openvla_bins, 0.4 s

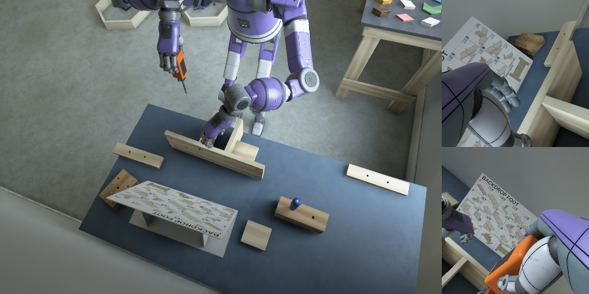R -141 -276 945, 8 44 90, -22 89 -41, 34, tips 19 22 124, 16 71 125, 4 70 125, -12 70 121. L -25 -42 1104, 7 41 91, 85 -51 16, 44, tips 14 -18 125, 21 -76 125, 4 -76 125, -13 -77 122. Base. Camera 1194, -8 -41 -91

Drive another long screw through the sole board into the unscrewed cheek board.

128 128 128 128 128 128 52 128 128 128 128 128 128 128 128 128 128 128 128 124 151 144 123 98 62 115 128 128 128 128 128 128 128 128 128 128 128 128 128 128 128
